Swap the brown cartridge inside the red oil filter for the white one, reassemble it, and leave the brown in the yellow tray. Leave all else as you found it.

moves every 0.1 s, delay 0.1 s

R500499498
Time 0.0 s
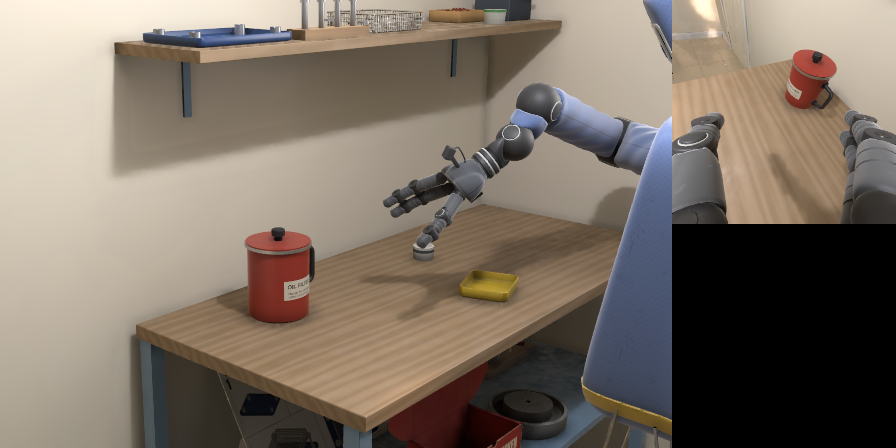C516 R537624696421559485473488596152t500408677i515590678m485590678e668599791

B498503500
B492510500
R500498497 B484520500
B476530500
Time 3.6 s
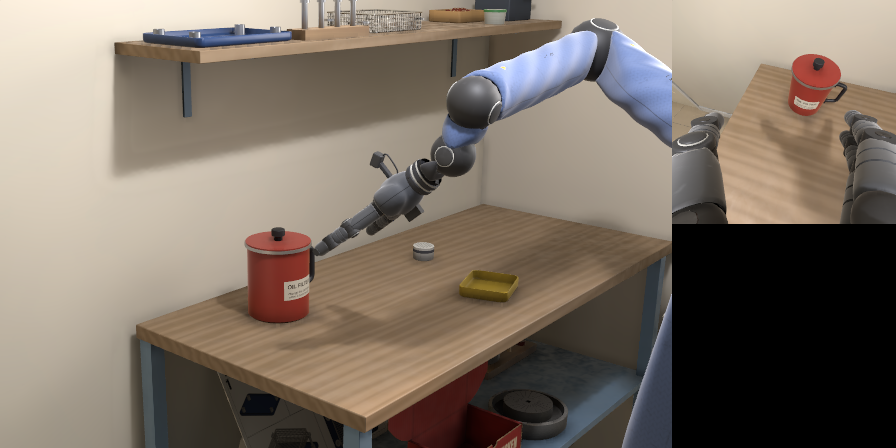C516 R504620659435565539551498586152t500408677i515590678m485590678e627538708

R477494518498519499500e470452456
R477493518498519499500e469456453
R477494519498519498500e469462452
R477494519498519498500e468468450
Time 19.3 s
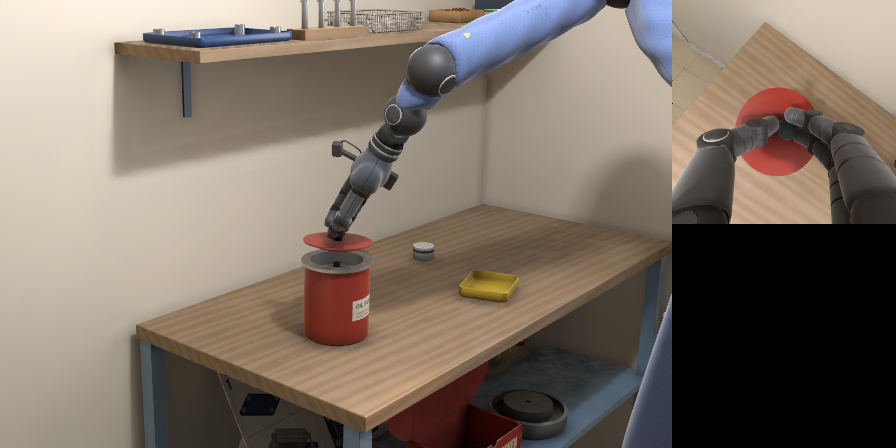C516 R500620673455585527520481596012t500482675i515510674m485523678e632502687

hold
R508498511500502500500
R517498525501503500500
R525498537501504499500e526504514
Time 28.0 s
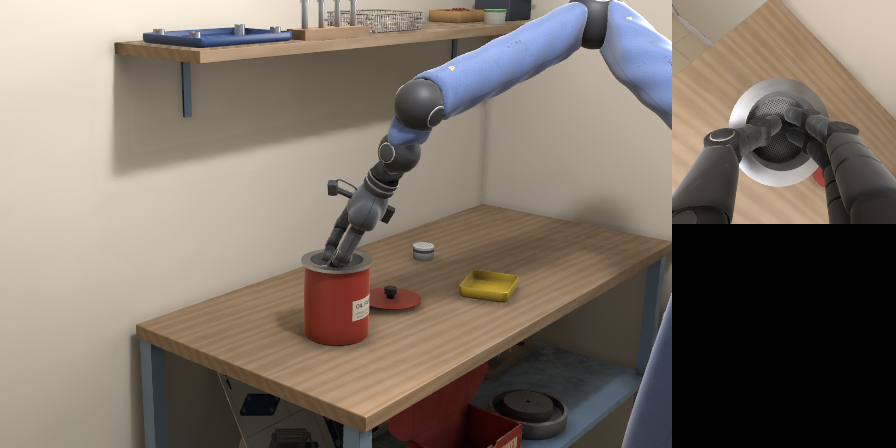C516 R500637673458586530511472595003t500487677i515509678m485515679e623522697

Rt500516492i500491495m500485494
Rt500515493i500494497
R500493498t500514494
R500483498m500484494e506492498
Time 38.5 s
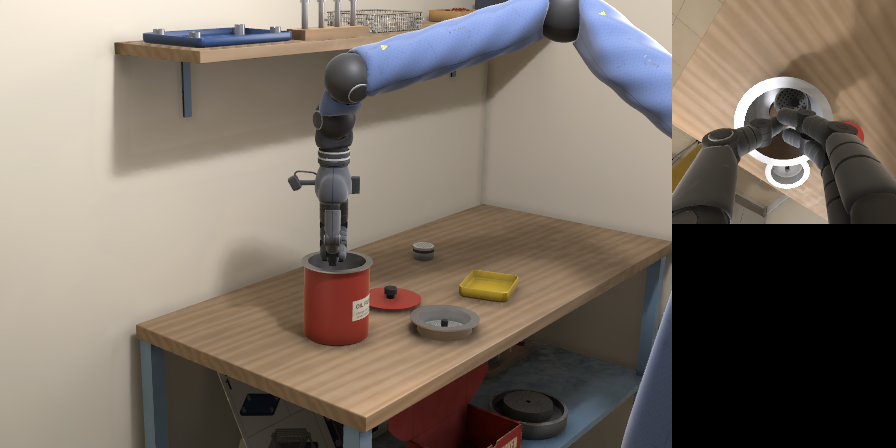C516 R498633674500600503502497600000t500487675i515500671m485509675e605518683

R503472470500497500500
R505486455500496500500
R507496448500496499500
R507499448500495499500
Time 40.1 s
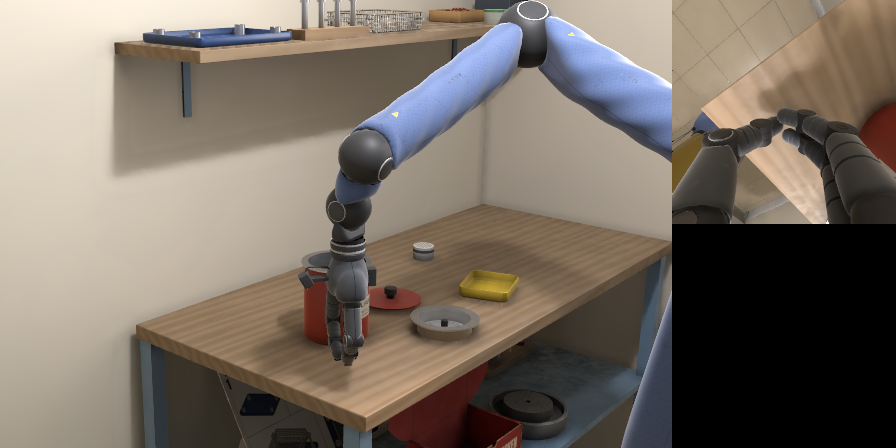C516 R505664621499600502477498597000t500488675i515500671m485509675e587529675

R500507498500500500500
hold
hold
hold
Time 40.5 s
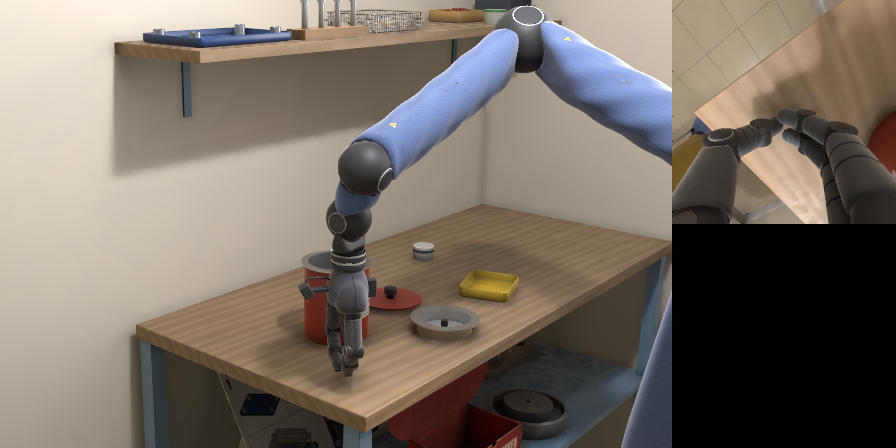C516 R505668621500600502477498597000t500488675i515500671m485509675e586531675

hold
Rt500493502m500506502
hold
Rm500506502
Rm500505502
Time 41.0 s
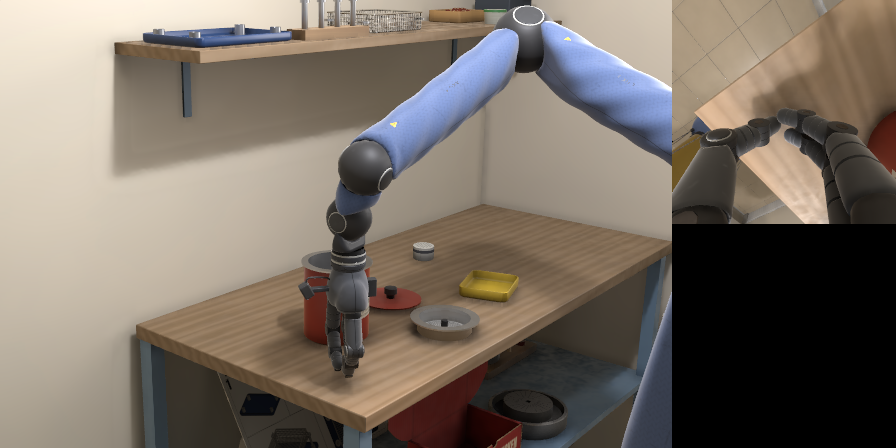C516 R505668621499600502477498597002t500482676i515500671m485513677e586531675

Rm500505501
Rt500499500
Rm500502500
hold
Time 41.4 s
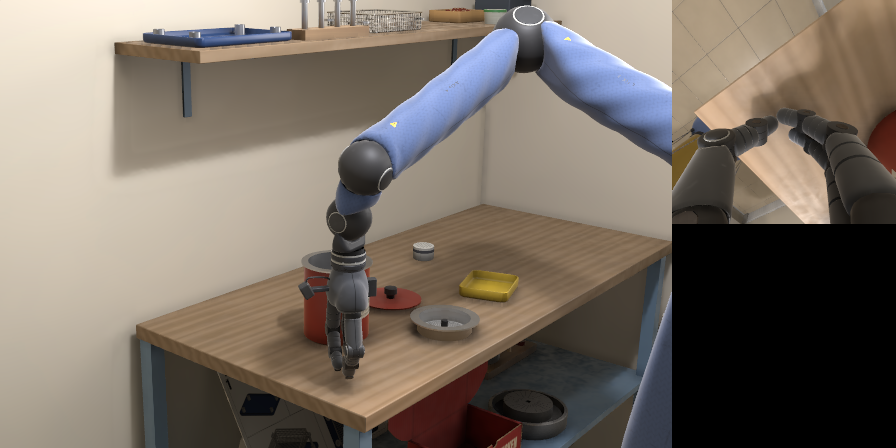C516 R505668621499600502477498597006t500480677i515500671m485518678e586531675

hold
R499483504500501500500
R498467510500503500500
R499454514500505500500
R499449516500505500500
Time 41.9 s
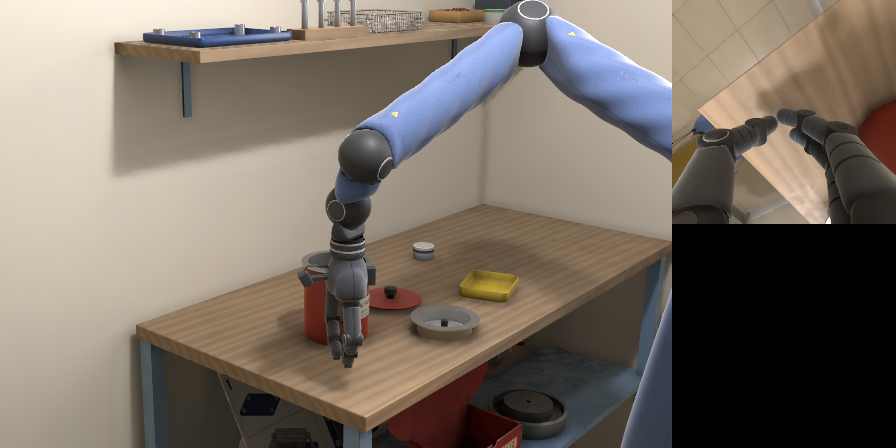C516 R504661624499600502479498598007t500480677i515500671m485519678e589527676

R497447519500505500500
R496450522501505499500
R495455530501506499500
R495462537500506499500e517483501
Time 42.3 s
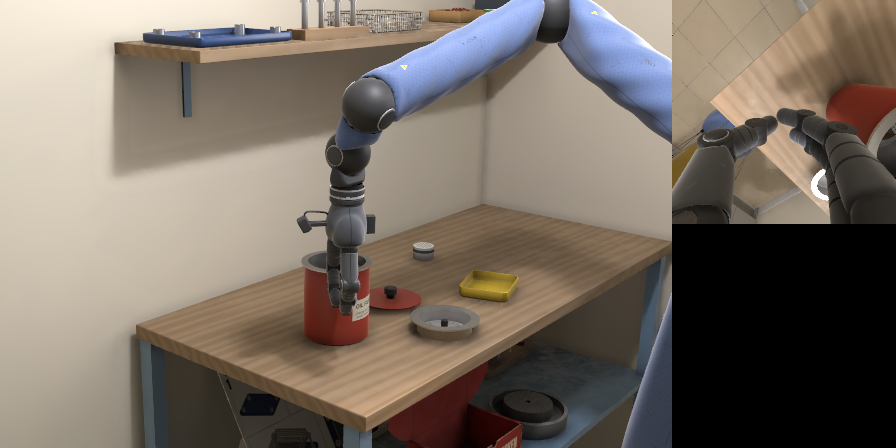C516 R503639633499600502487497599007t500480677i515500671m485519678e598516676

R494472544500505500500
R494482550501505500500
R493491553501505500500
R493497552500505500500
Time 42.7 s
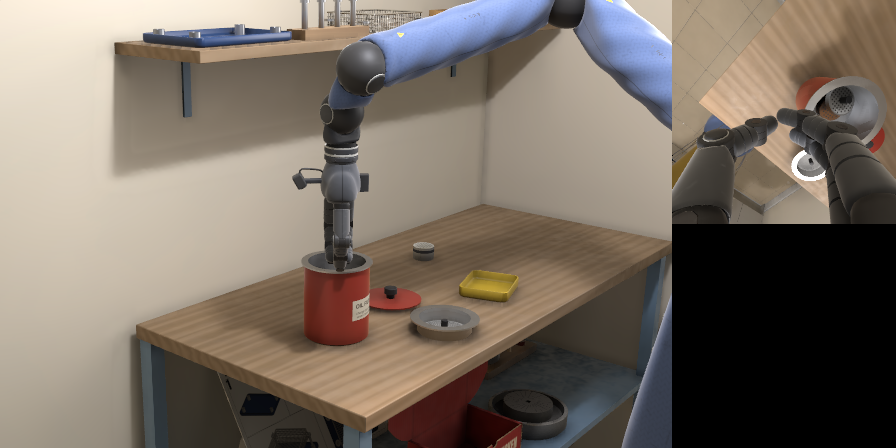C516 R501627655500600502496498600007t500480677i515500671m485519678e606512679

R493499545501505500500
R495499535501504500500
R498498518
R500498505
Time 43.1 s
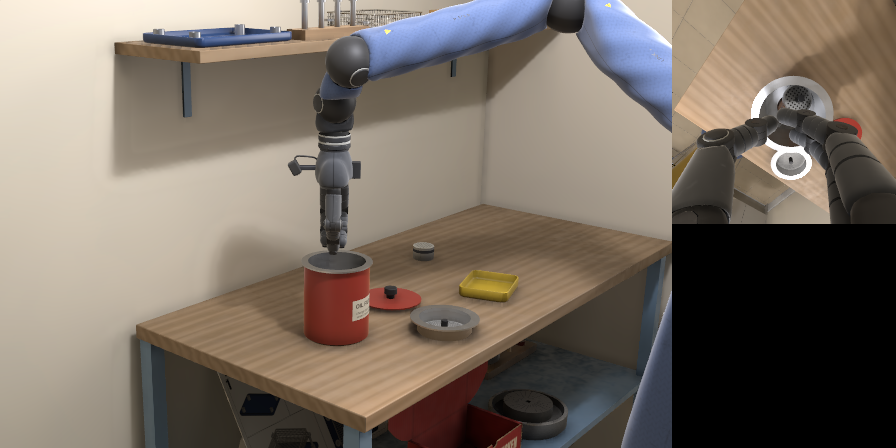C516 R498627672500600502502498600007t500480677i515500671m485519678e606514681

hold
hold
hold
hold
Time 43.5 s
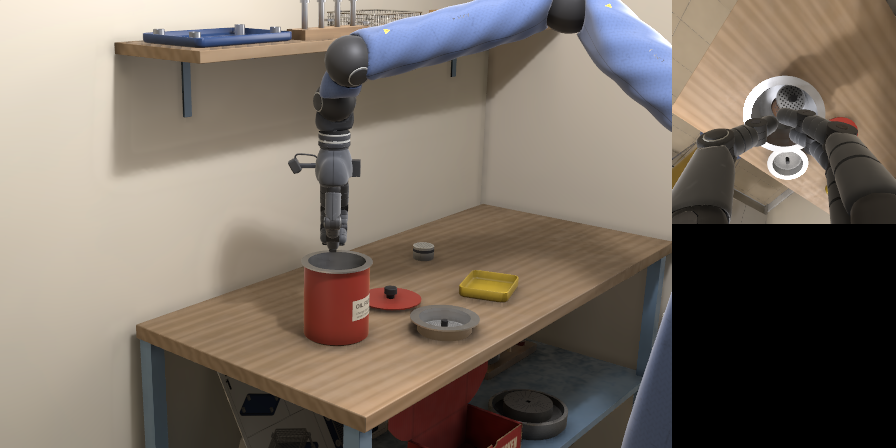C516 R498626673500600502502498600007t500480677i515500671m485519678e607514681

Rt500496500i500506503m500503499
Rt500495500m500507502
Rt500495500i500506503
Rt500494501i500506503m500507502
Rt500494501i500506503m500507502
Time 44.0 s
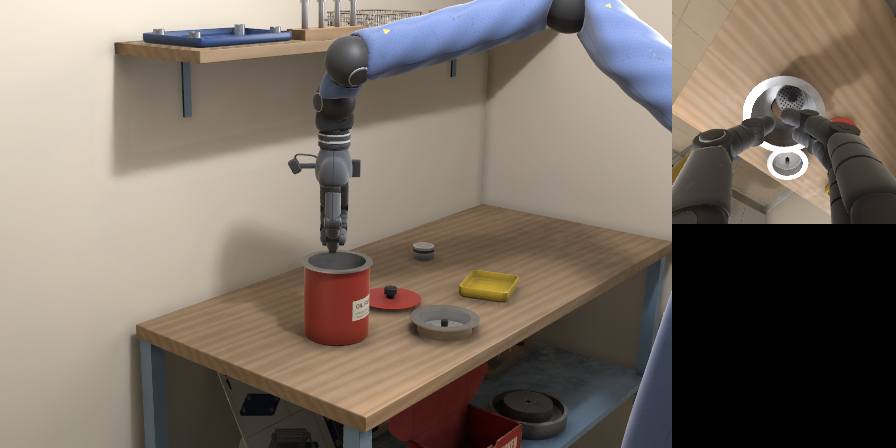C516 R498627673500600502502498600017t500476677i515505673m485524679e607514681

Rt500494500i500506502m500507501
Rt500495500i500506502m500507501
Rt500495500i500506502m500507501
Rt500494500i500506502m500507501
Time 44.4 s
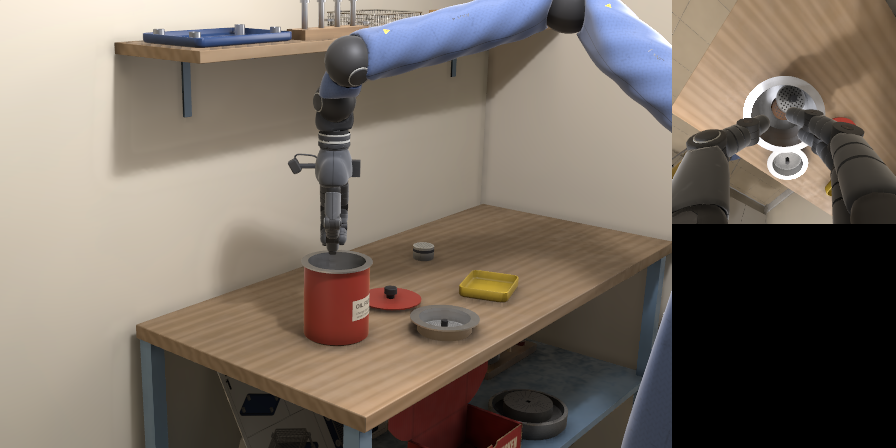C516 R498627673500600502502498600031t500469677i515512676m485532681e607514681

Rt500494500i500507502m500507501
Rt500494500i500507502m500507501
Rt500494500i500507502m500507501
R500499500t500490499i500523504m500523500
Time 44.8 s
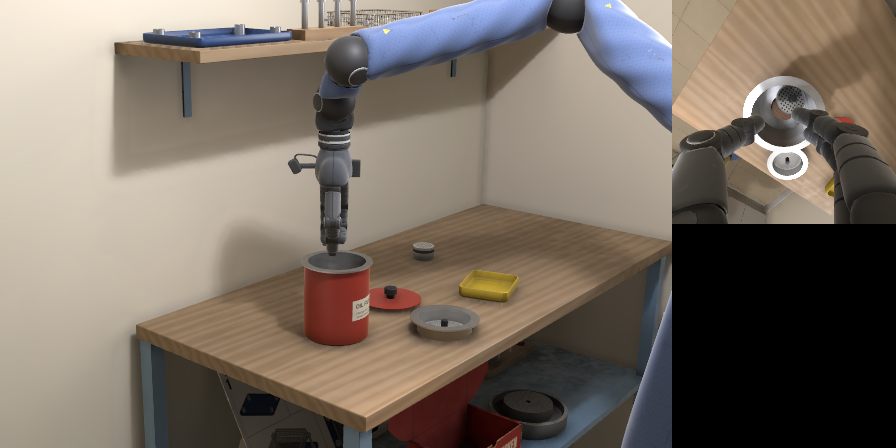C516 R498627673500600502502498600046t500462677i515520679m485540682e607514681

R498500506500496500500i500523503m500524499
R497502513499491500500i500523503m500522498
R496504520499488500500i500523500m500518496
R495504524499486500500i500523499m500514496
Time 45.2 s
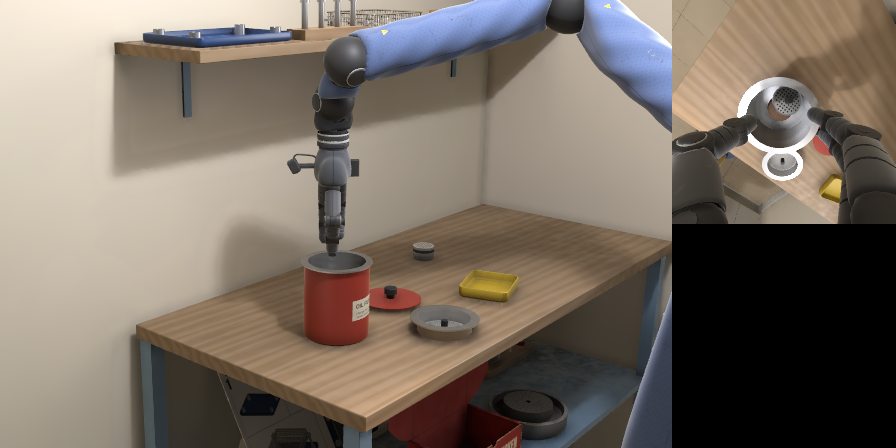C516 R498627676500600502496498600079t500452676i515544683m485564682e606514681

R495504521499487500500i500520497m500510497
R496502515500490500500i500518496
R498501508i500514496
hold
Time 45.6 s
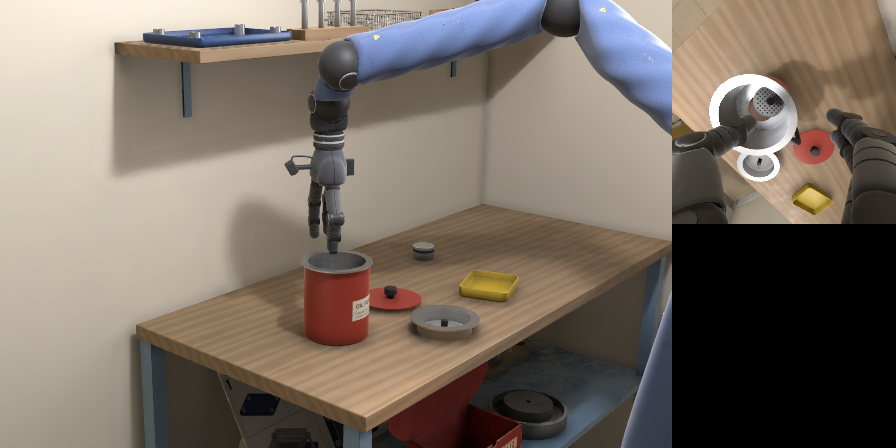C516 R496629686500600500478500597099t500452676i515569681m485578678e605515681

hold
hold
R500508498
R500519499
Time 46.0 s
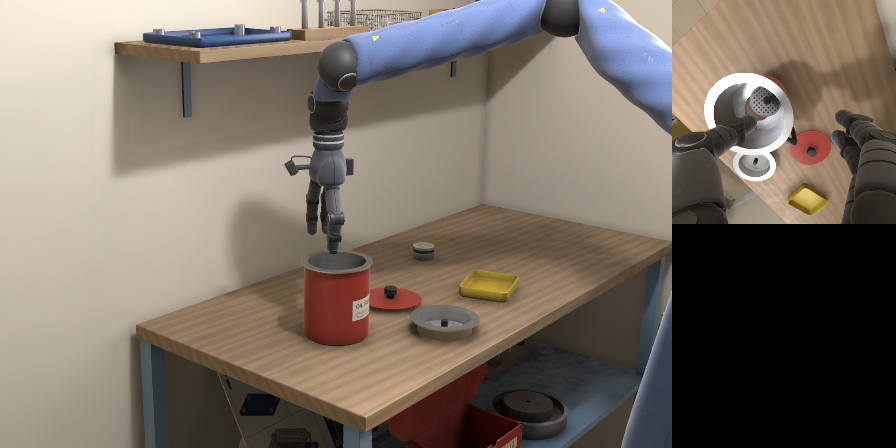C516 R495630687500600501477500597103t500452676i515578678m485578678e605515681

R500525499
R500524500t500501500
R501518499
R501511498
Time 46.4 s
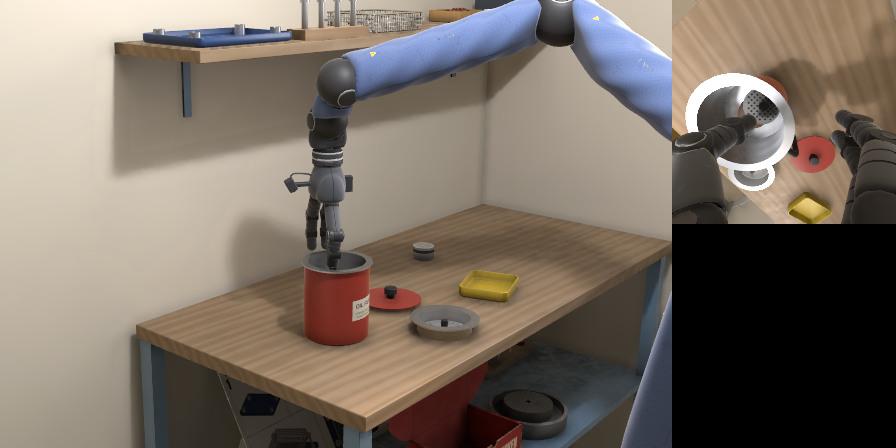C516 R495639687500600500477500597104t500452676i515578678m485578678e603520684

R502504497
R503502497
R503502497t500503499
R502502497
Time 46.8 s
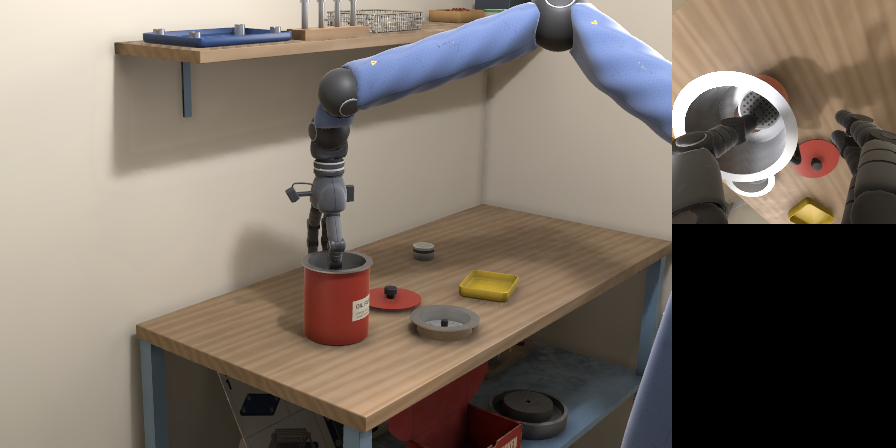C516 R496643687500600501477500597103t500453676i515578678m485578678e603522685

hold
Rt500501500
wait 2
R503500497
R505500496
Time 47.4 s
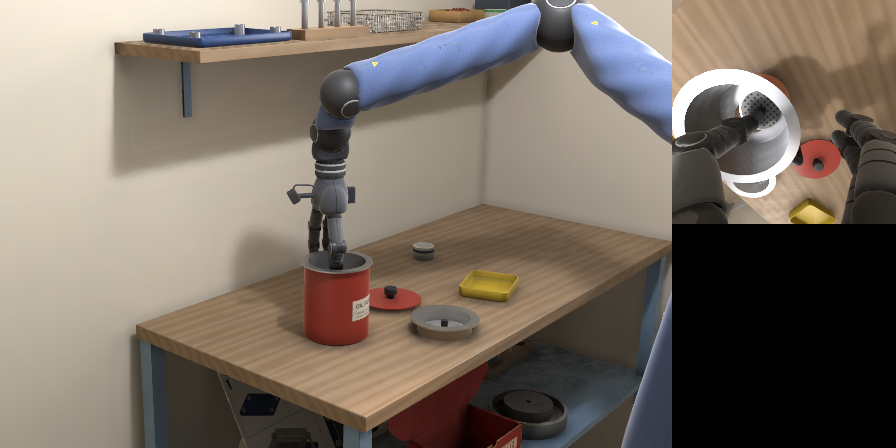C516 R497643686500600500477500597100t500455675i515578678m485578678e604523686

R506500495
R507500495
R507500494
R507500494
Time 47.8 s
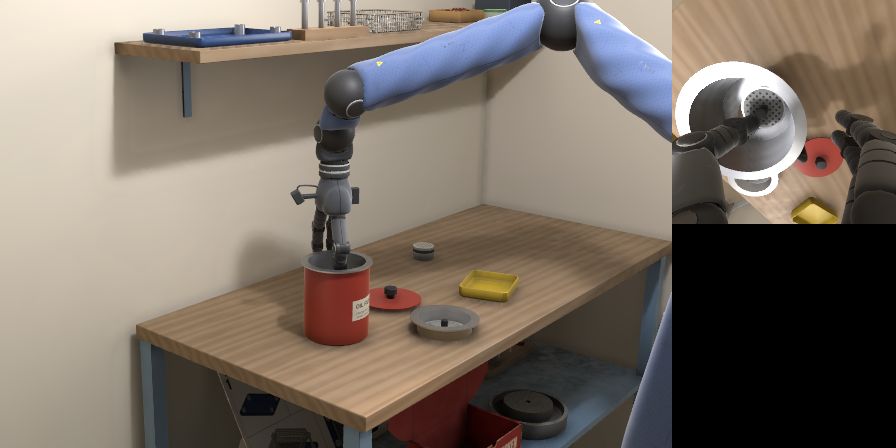C516 R499643685500600500477500597099t500457675i515578678m485578678e606522687

R507500495
R507500495
hold
R502500498
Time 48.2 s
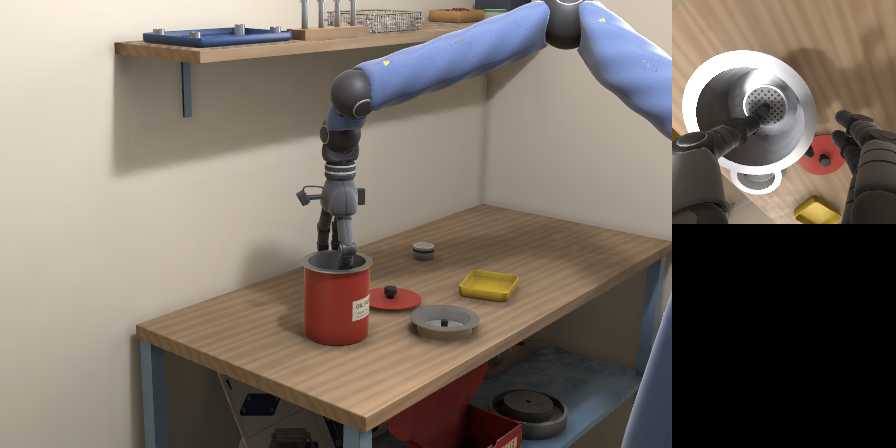C516 R502643683500600500477500597099t500457675i515578678m485578678e608521688

hold
hold
R502500497
R504500496
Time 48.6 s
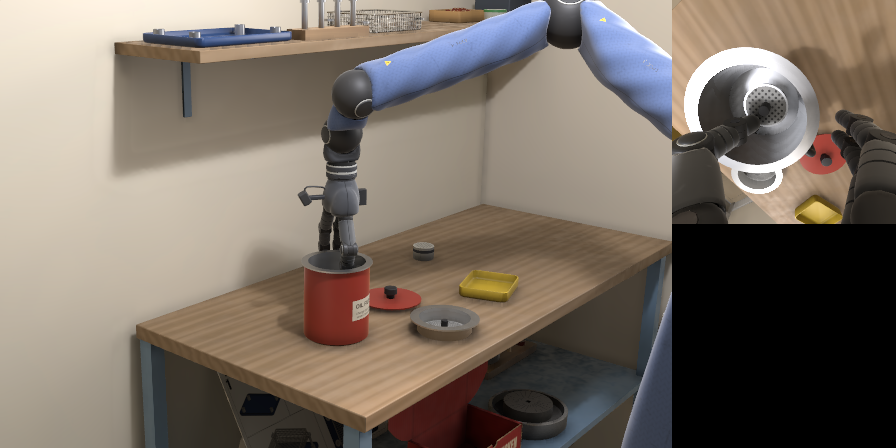C516 R502643683500600500477500597099t500457675i515578678m485578678e608521688

R505500495
R505500495
hold
hold
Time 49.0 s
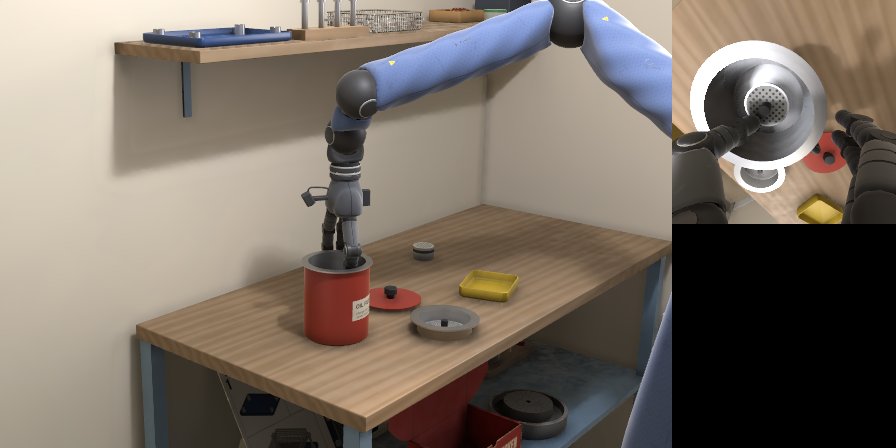C516 R504644681500600500477500597099t500456675i515578678m485578678e610521689

hold
hold
hold
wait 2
R501498498
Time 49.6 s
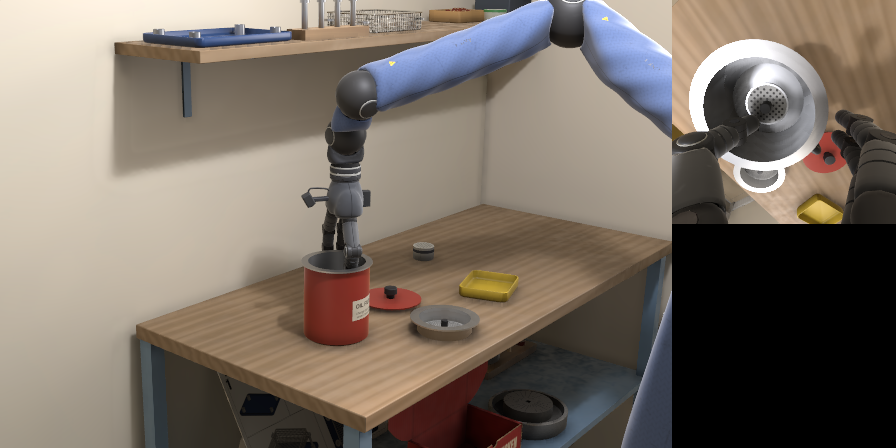C516 R504644681500600500477500597100t500456675i515578678m485578678e609521689

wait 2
R500499499
hold
R499493499
R498481499
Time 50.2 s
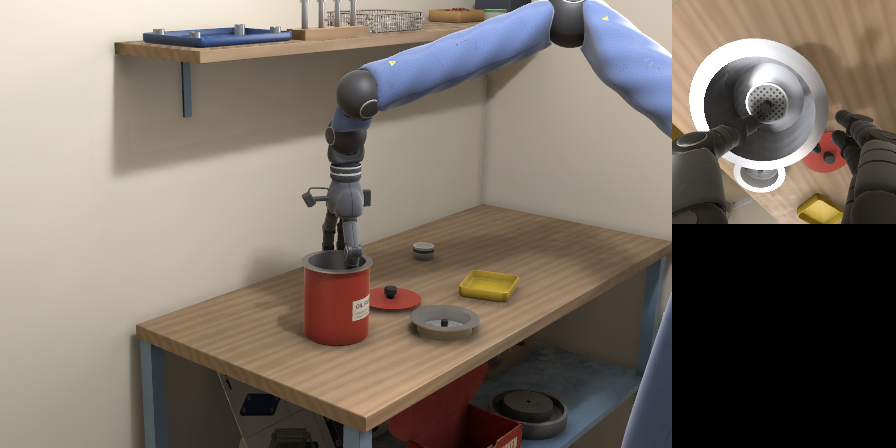C516 R504644681500600500477500597100t500456675i515578678m485578678e610521689

R496472497500502500500
R494469492501506500500
R492475487501510500500
R491484482501513500500
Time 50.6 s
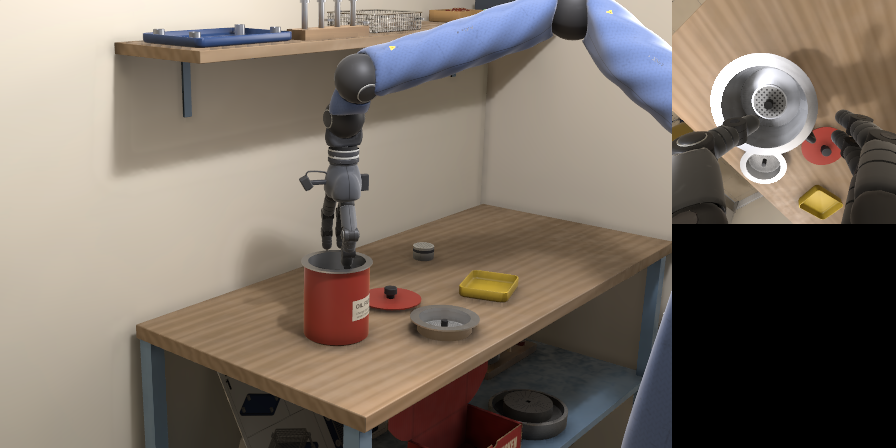C516 R502634681500600501481499598100t500456675i515578678m485578678e610516686

R492492482501514500500
R493494485502512500500
R496496490501508500500
hold
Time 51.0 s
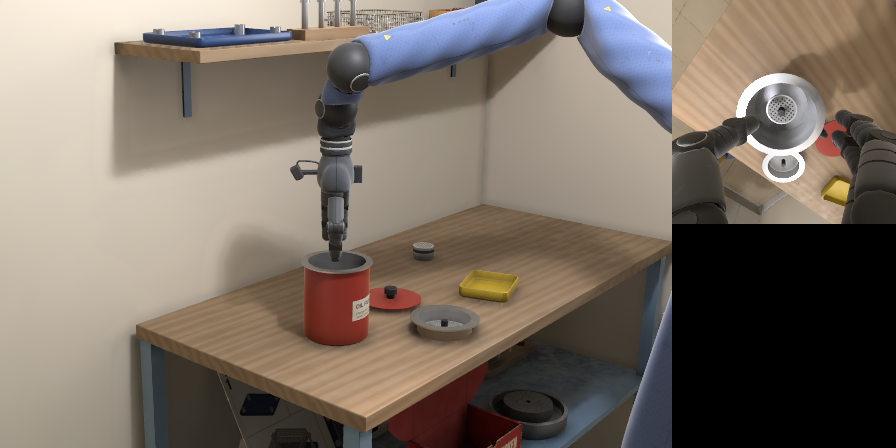C516 R498629674500600503501497600100t500456675i515578678m485578678e606515682

R500498498
hold
hold
Rt500518501i500485502m500484502
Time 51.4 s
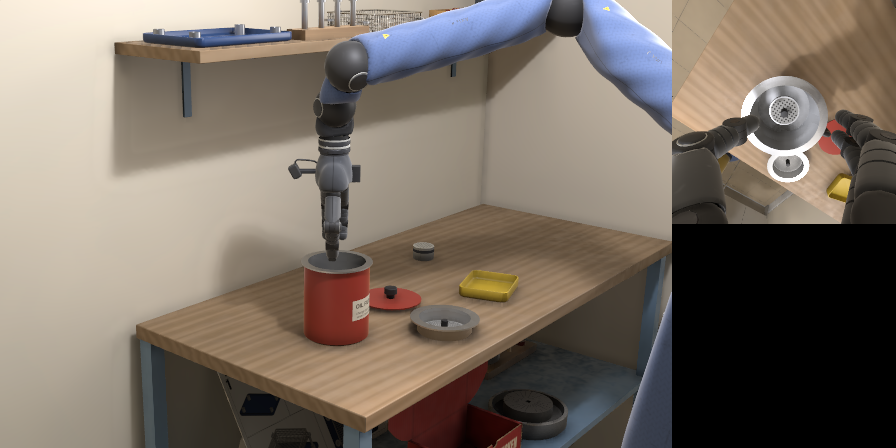C516 R498629673500600503503497600100t500456675i515578678m485578678e606515682

Rt500516502i500477503m500477503
Rt500517501i500477502m500477502
Rt500512500i500477501m500477501
Ri500477499m500477499
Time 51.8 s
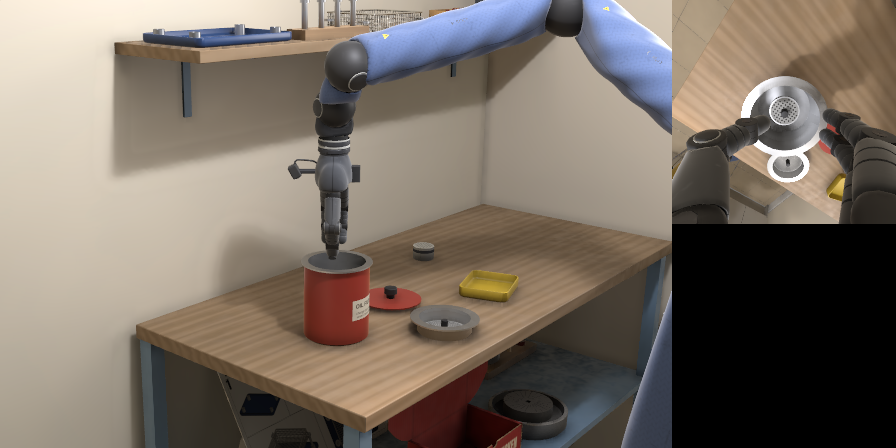C516 R498629673500600503503497600064t500472677i515558681m485558681e606515682

Ri500477498m500479499
Ri500478496m500481498
Ri500478495m500483498
Ri500480495m500486498
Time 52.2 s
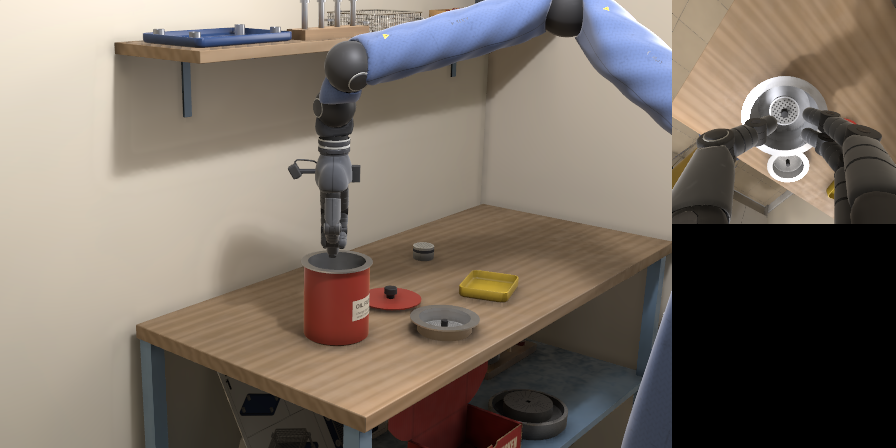C516 R498629673500600503503497600029t500480677i515531679m485533680e606515682

Ri500483495
Ri500484495
Ri500487496
R500501498i500496499
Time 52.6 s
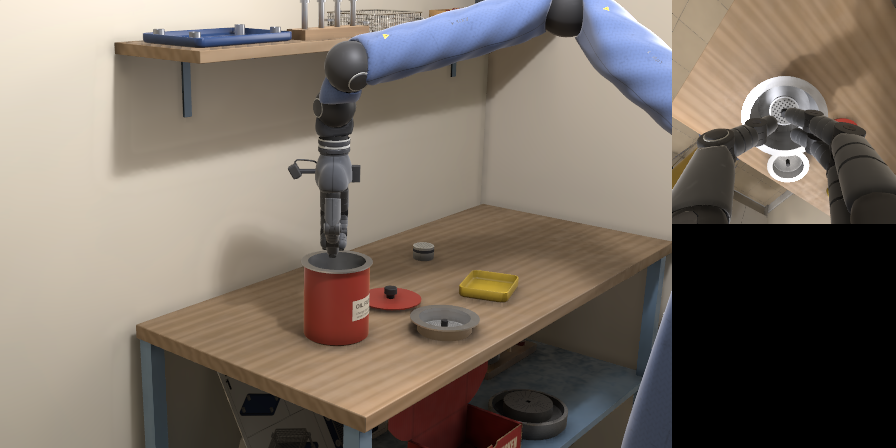C516 R498629673500600503503497600011t500480677i515508673m485520678e606515682

R500511499i500496499
R500523500e492512503
R500527500e492514504
R500524499e492516505
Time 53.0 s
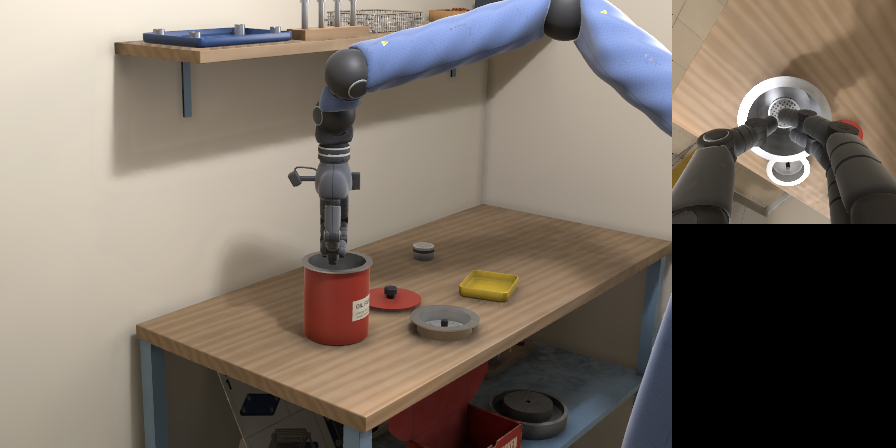C516 R498634674500600503503497600007t500480677i515501671m485519678e605518683

R501519499
R501515499
hold
R500501498
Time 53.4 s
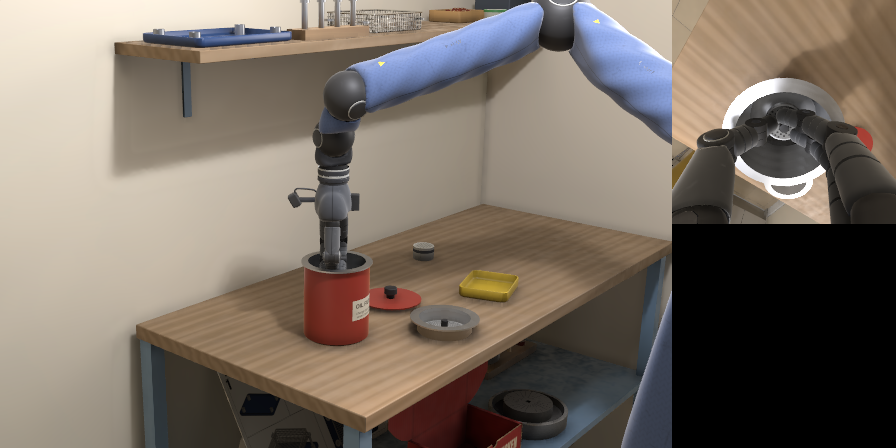C516 R498644674500600503503497600007t500480677i515500671m485519678e603522685

R500500498t500499500
Rt500498500m500500501
Rt500497500
hold
R499501498t500497501m500501500
Rm500502500
Rt500498502m500503500
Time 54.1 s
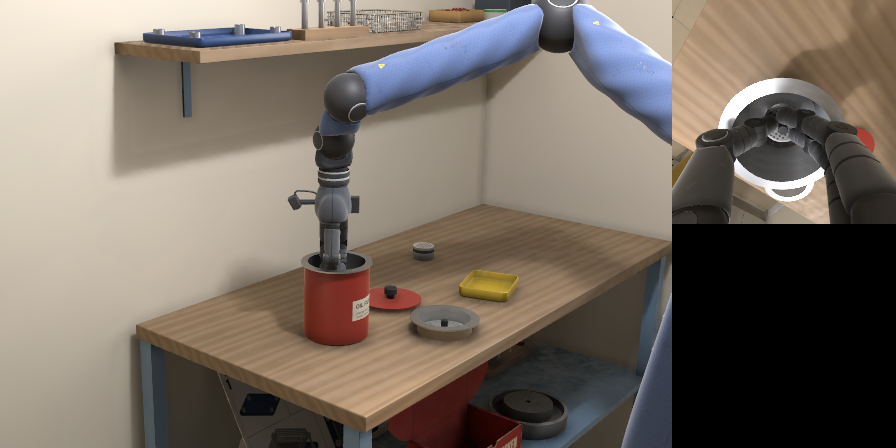C516 R498644674500600502503498600006t500480676i515500671m485517678e603523686

R500501498501500499500m500503500
hold
Rt500507499m500495499
Rt500509497m500494498
R500500499
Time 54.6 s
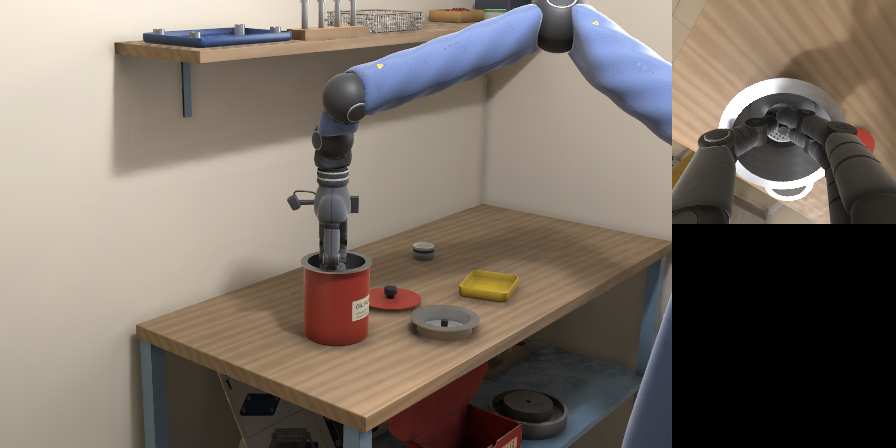C516 R498644674500600502502498600005t500481677i515500671m485517678e603523685

Rm500496498
Rt500505498
Rt500505498
Rt500506498
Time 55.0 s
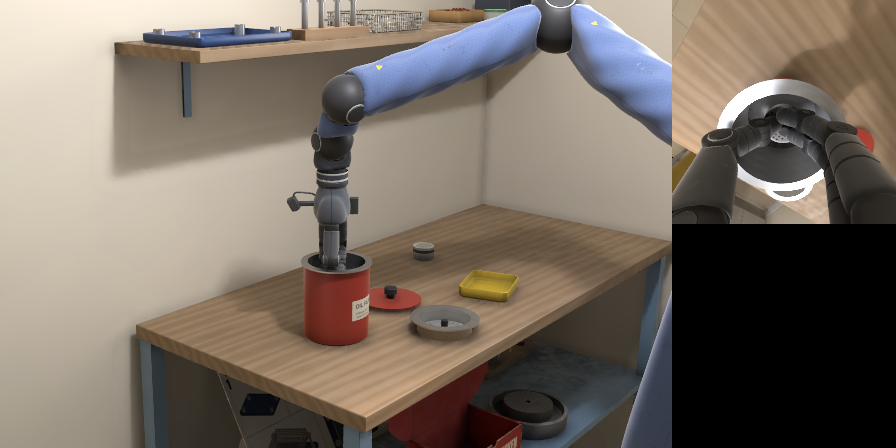C516 R498645674501600503503497600000t500486676i515500671m485514677e603523685

hold
Rt500506497m501495498
hold
hold
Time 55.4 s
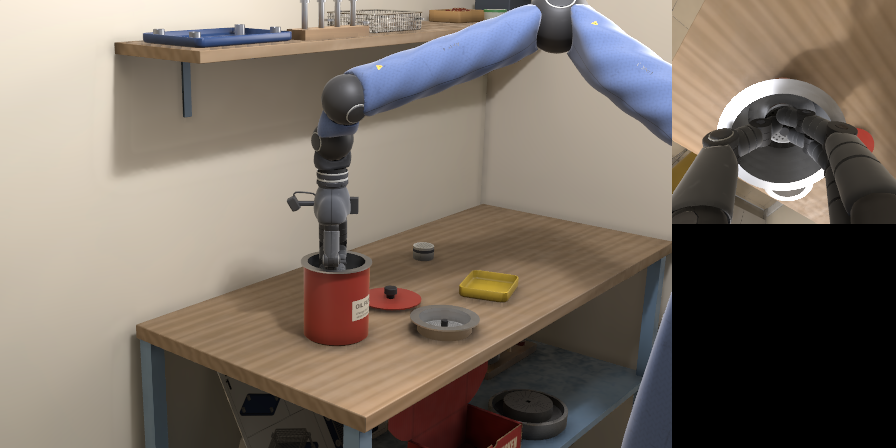C516 R498645674501600503503497600000t500487676i515500671m485515677e603523685

R501493498
R501487498
R500482498
R500478499
